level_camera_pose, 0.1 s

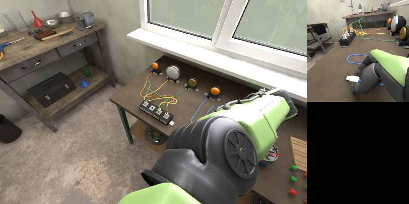R 345 628 374, -41 77 -49, -77 0 64, 18, tips 15 24 124, 15 70 125, 6 44 74, -10 40 66. Base. Head -54 50. Camera 645, 0 76 64, 100 0 0
R586657344459577451423500564018t500500500i500500500m500500500r500500500 B500500500 E500500

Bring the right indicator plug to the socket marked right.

R586657344460578452423500564014t501504500i500496500
